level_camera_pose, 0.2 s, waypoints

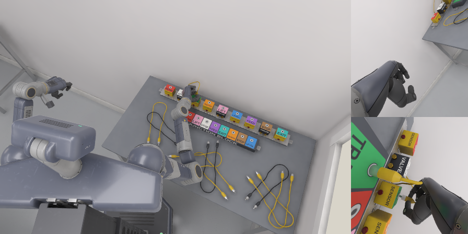R 93 1142 791, 79 43 44, -47 -3 88, 2, tips 19 33 107, 18 56 109, 6 45 63, -10 43 56, -22 42 51. L -604 1009 716, -14 96 23, -66 9 -75, 11, tips 18 -29 107, 18 -65 107, 6 -44 74, -10 -40 66, -21 -39 59. Base. Camera 1236, -3 87 49, 100 3 0
R523785448579543544453497588002t500500500i500500500m500500500r500500500l500500500 L349752429486596523434509425011t500500500i500500500m500500500r500500500l500500500 B500500500

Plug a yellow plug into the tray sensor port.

R523784448579543544453497588000t502519488i505481487r500499500l501499501 L349752429486596524434509426010m500501501r500499499l500499499
